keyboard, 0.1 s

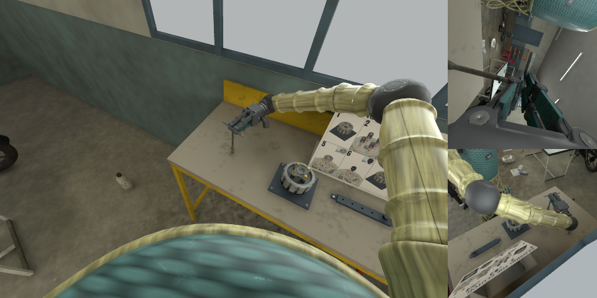R 46 558 575, -74 1 -67, -1 -100 0, 8. Base. Camera 728, 0 77 63, 100 0 0

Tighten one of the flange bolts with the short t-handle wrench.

> f2 x8
